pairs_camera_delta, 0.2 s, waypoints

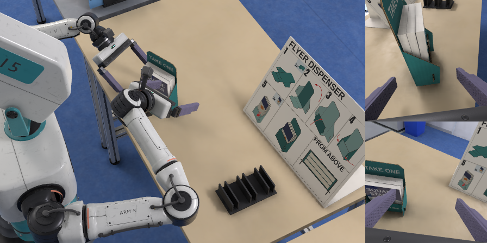R -20 -76 1776, 49 -12 87, 79 49 -37, 128. L -136 -122 1989, 64 74 21, -60 65 -47, 128. Base. Camera 1573, -1 -60 -80

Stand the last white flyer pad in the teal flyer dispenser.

R: position x=+5 y=+3 z=-4 rotation rx=-0.2 ry=+0.1 rz=+0.1 | L: position x=-30 y=-36 z=-10 rotation rx=-0.1 ry=+0.0 rz=+0.1 | base forward=+0 left=+0 turn_left=+0.0
